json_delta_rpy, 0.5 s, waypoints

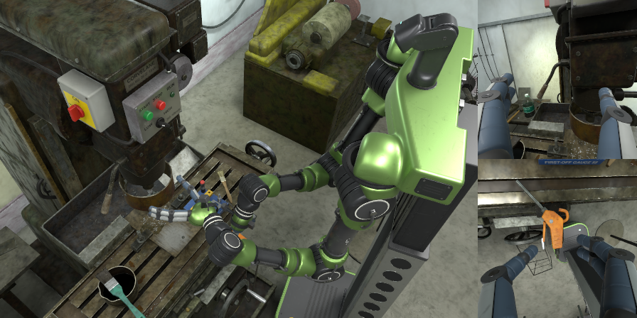R 404 180 80, 4 -15 -99, -20 -97 14, 60, tips 0 -39 145, 12 38 147, -12 38 147. L 592 302 365, 99 -7 14, -5 -99 -16, 126, tips 0 76 146, 12 -74 147, -12 -74 147. Base. Camera 147 871 1355, 24 -60 -77, -93 -38 1

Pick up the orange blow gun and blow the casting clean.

{"right": {"position": {"x": -0.6, "y": 0.9, "z": -33.8}, "rotation": {"roll": 0.3, "pitch": -0.1, "yaw": 0.3}, "grip": 0.37, "thumb": {"thumb_x": 0.0, "thumb_y": 10.6, "thumb_z": -1.1}, "index": {"index_x": 0.0, "index_y": -8.2, "index_z": -1.1}, "middle": {"middle_x": 0.0, "middle_y": -8.2, "middle_z": -1.1}}, "left": {"position": {"x": 7.3, "y": 0.5, "z": -75.2}, "rotation": {"roll": 6.1, "pitch": 0.2, "yaw": 1.5}, "thumb": {"thumb_x": 0.0, "thumb_y": -1.0, "thumb_z": -0.5}}, "base": {"forward": 0.7, "left": 0.2, "turn_left": 0.0}}
